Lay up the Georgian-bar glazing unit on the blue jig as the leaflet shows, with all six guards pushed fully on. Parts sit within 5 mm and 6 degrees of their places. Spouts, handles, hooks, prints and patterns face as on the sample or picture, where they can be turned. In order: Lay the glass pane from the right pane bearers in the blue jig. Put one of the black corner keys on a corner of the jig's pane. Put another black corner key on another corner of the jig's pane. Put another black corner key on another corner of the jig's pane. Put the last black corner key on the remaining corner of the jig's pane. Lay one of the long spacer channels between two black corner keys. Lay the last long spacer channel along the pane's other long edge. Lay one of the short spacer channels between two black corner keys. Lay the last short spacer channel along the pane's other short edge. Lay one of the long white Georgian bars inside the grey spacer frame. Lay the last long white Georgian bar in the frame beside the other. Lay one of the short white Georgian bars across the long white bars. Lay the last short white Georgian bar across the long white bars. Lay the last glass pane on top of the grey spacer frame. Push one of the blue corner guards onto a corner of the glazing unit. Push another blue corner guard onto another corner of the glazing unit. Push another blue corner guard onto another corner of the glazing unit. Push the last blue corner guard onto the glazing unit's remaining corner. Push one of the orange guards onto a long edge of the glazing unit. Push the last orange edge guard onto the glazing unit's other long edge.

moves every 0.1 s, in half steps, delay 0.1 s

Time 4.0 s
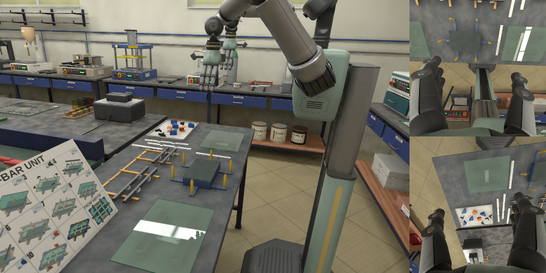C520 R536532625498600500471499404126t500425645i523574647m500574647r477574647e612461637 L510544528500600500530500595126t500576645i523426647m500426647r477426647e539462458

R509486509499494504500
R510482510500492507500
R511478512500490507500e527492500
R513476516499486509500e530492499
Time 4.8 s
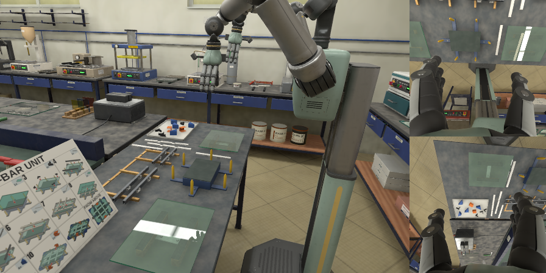C520 R541524632487599498488496401126t500425645i523574647m500574647r477574647e624460639 L510544528500600501530500595126t500576645i523426647m500426647r477426647e539462458

R524468522501476516500e550504509
R527468521501474516500e553508508
R528470520503474517500e555512509
R529470518503472520500e558516512
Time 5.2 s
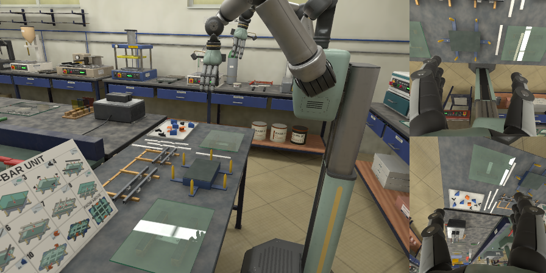C520 R546517638474596495510497401126t500425645i523574647m500574647r477574647e640462642 L510544528500600501530500595126t500576645i523426647m500426647r477426647e539462458

R529470518503468520500e560520513
R528472515505466521500e558524512
R528472512505464523500e560530513
R529474508507464525500e558536514
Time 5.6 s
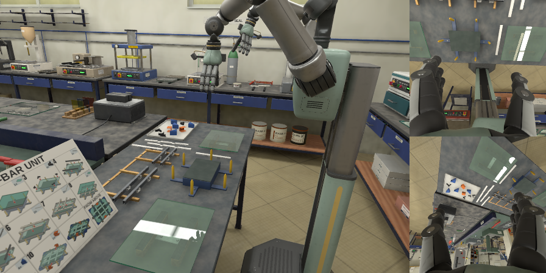C520 R552511642460591489535504406126t500425645i523574647m500574647r477574647e653468645 L510544528500600501530500595126t500576645i523426647m500426647r477426647e539462458

R527476504510460527500e558542514
R526478501511460530500e553546515
R522478496511458530500e549550517
R521478491514456532500e542552517
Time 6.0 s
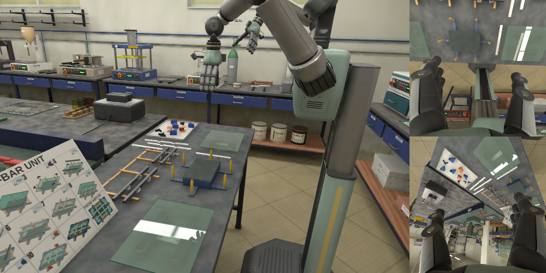C520 R556506643447583483556519419126t500425645i523574647m500574647r477574647e663475647 L510544528500600501530500595126t500576645i523426647m500426647r477426647e539462458

R518480485517454532500e536556518
R514480480519452535500e529560521
R509482477521452537500e524562522
R506486475521454537500e514562522
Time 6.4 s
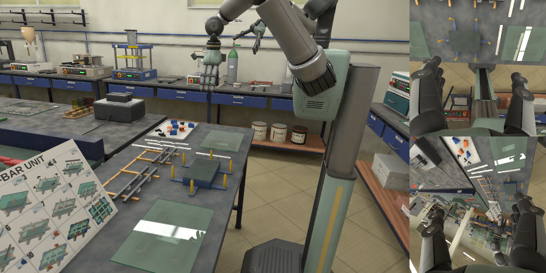C520 R559501639434569471572548451126t500425645i523574647m500574647r477574647e673491653 L510544528500600501530500595126t500576645i523426647m500426647r477426647e539462458

R501494474521454537500e503568527
R491506479521456537500e491570530
R476528485518462530500e475570536
R462554488511470520500e462566537
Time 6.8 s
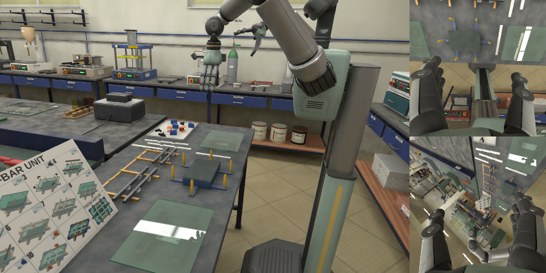C520 R557503635429557458567572483126t500425645i523574647m500574647r477574647e672507659 L510544528500600501530500595126t500576645i523426647m500426647r477426647e539462459

R451578490505476511500e450564536
R448590488505482503500e446554531
R448598480505484496500e438546529
R449602471506482495500e433540526
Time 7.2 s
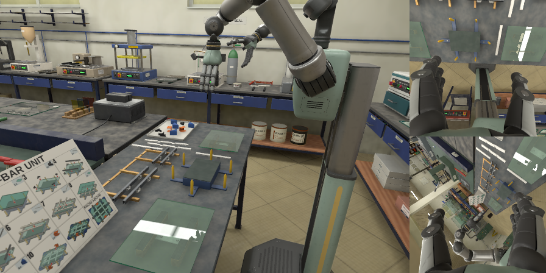C520 R545522632434556449566575496126t500425645i523574647m500574647r477574647e660518666 L510544528500600500530500595126t500576645i523426647m500426647r477426647e539462458

R453602462509482494500e431536522
R458600456513480492500e430532516
R464602450514478490500e426524514
R469596446516476492500e425518509
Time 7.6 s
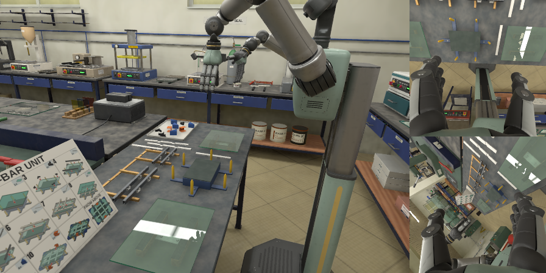C520 R535544624446563444569571513126t500425645i523574647m500574647r477574647e645525670 L510544528500600500530500595126t500576645i523426647m500426647r477426647e539462458

R478596445519476491500e428512508
R485592445523476492500e429504504
R491586450523474492500e430498499
R498584454523474492500e432496499
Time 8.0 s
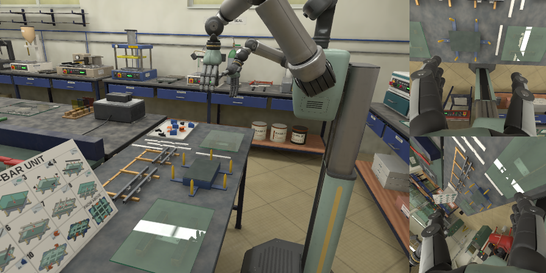C520 R531566613461575446569562537126t500425645i523574647m500574647r477574647e630526671 L510544528500600500530500595126t500576645i523426647m500426647r477426647e539462458

R502580462525474493500e436494494
R507574469527474492500e436488494
R512570476527474492500e440482492
R514564483526474494500e445484488
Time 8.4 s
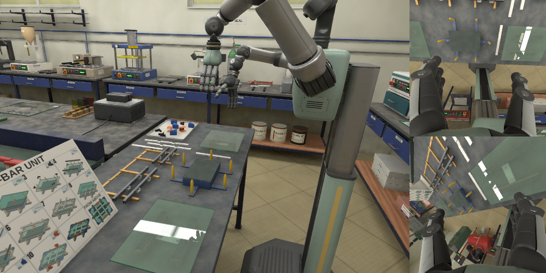C520 R532581607474585454563551558126t500425645i523574647m500574647r477574647e620525670 L510544528500600500530500595126t500576645i523426647m500426647r477426647e539462458

R517560490526474494500e448482488
R520556497526476494500e452476485
R518548505525478493500e454478485
R519542511525478493500e455478483
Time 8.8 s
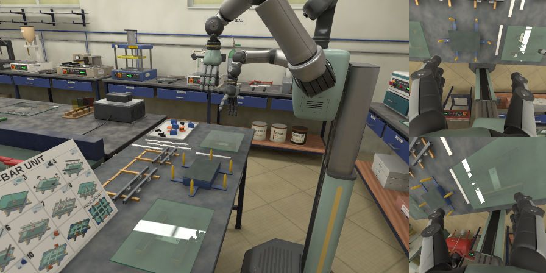C520 R535595606486594468552535578126t500425645i523574647m500574647r477574647e610520667 L510545528500600500530500595126t500576645i523426647m500426647r477426647e539462458

R520536514523480495500e461478482
R517532517522482496500e465480483
R516526519521484495500e469480485
R516520519518486495500e472482485
